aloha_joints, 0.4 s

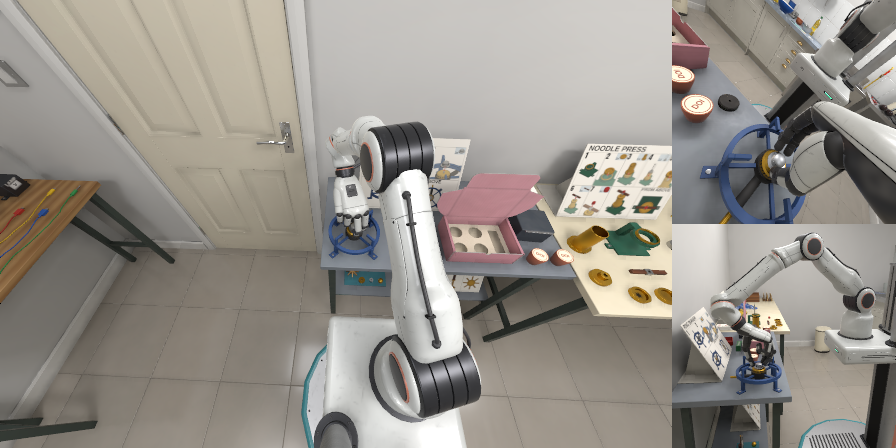R joints -16 46 82 -37 112 142, 536 113 103, -4 -1 -100, -95 -30 4, 29, tips 22 39 176, 34 88 177, 9 90 178, -14 59 81, -31 59 74. Torso joints 573. Base. Camera 15 161 829, 58 3 -81, 5 -100 0
[-0.280, 0.805, 1.426, -0.645, 1.946, 2.484, 0.21, 0.022, 0.039, 0.176, 0.034, 0.088, 0.177, 0.009, 0.090, 0.178, -0.014, 0.059, 0.081, -0.031, 0.059, 0.074, 0.573, 0.000, 0.000, 0.000]

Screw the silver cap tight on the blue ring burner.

[-0.461, 0.677, 1.658, -0.932, 1.664, 2.161, 0.21, 0.021, 0.041, 0.176, 0.034, 0.091, 0.178, 0.009, 0.092, 0.177, -0.014, 0.057, 0.090, -0.031, 0.058, 0.081, 0.573, 0.000, 0.000, 0.000]
